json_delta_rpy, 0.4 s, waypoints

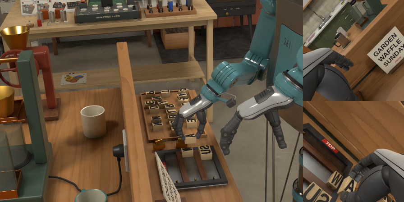R 386 -135 67, 5 -2 -100, 98 -18 5, 31, tips 15 24 124, 21 70 125, 4 71 125. L 415 341 312, 0 0 -100, -97 26 0, 96, tips 15 12 123, 21 -106 124, 4 -106 125. Base. Camera 834 1122 853, -23 -87 -44, -96 28 -5

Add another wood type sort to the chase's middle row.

{"right": {"position": {"x": 22.8, "y": 47.8, "z": -7.2}, "rotation": {"roll": -0.2, "pitch": -1.2, "yaw": -0.1}, "grip": 0.17, "thumb": {"thumb_x": 1.1, "thumb_y": 14.9, "thumb_z": -4.0}, "index": {"index_x": -0.5, "index_y": -10.3, "index_z": -2.6}, "middle": {"middle_x": 0.7, "middle_y": -4.2, "middle_z": -1.4}}, "left": {"position": {"x": 0.2, "y": 0.1, "z": 0.3}, "rotation": {"roll": -0.1, "pitch": 0.0, "yaw": 0.0}}, "base": {"forward": -0.1, "left": -0.1, "turn_left": 0.0}}
